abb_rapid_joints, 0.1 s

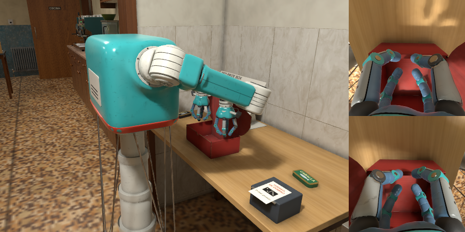R joints 65 22 -72 89 66 -91 -58, 418 -60 113, 0 -8 -100, -71 70 -5, 25, tips 0 -19 123, 20 0 123, 0 20 123, -21 0 123. L joints 53 37 -62 100 62 -95 -68, 421 169 113, -1 7 -100, 71 70 5, 25, tips 0 18 123, 22 0 123, 0 -20 123, -22 0 123. Torso joints 528. Base. Camera -287 -997 607, 41 85 -34, 90 -43 -1
T_ROB_R: MoveAbsJ [64.8,22.3,-72.3,88.7,66.5,-90.8,-58.3], vmax, fine, tool0;
T_ROB_R: g_MoveTo 25.2;
T_ROB_R: Set_thumb [0.0,-18.6,123.3];
T_ROB_R: Set_index [19.8,0.0,123.2];
T_ROB_R: Set_middle [0.0,20.0,123.3];
T_ROB_R: Set_ring [-21.5,0.0,122.9];
T_ROB_L: MoveAbsJ [53.3,37.3,-62.0,100.2,62.4,-95.0,-67.7], vmax, fine, tool0;
T_ROB_L: g_MoveTo 24.7;
T_ROB_L: Set_thumb [0.0,18.1,123.3];
T_ROB_L: Set_index [22.4,0.0,122.8];
T_ROB_L: Set_middle [0.0,-20.0,123.4];
T_ROB_L: Set_ring [-21.9,0.0,122.8];
Set_torso [528.1];
Set_base [0.0,0.0,0.0];

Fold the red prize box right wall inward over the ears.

T_ROB_R: MoveAbsJ [65.1,21.6,-72.8,87.9,66.4,-91.7,-57.5], vmax, fine, tool0;
T_ROB_R: g_MoveTo 16.2;
T_ROB_R: Set_thumb [0.0,-13.6,123.3];
T_ROB_R: Set_index [14.8,0.0,123.2];
T_ROB_R: Set_middle [0.0,14.5,123.4];
T_ROB_R: Set_ring [-17.5,0.0,122.9];
T_ROB_L: MoveAbsJ [54.0,36.3,-62.8,99.3,61.9,-96.0,-67.4], vmax, fine, tool0;
T_ROB_L: g_MoveTo 15.8;
T_ROB_L: Set_thumb [0.0,13.1,123.3];
T_ROB_L: Set_index [18.4,0.0,122.8];
T_ROB_L: Set_middle [0.0,-14.5,123.4];
T_ROB_L: Set_ring [-17.9,0.0,122.8];
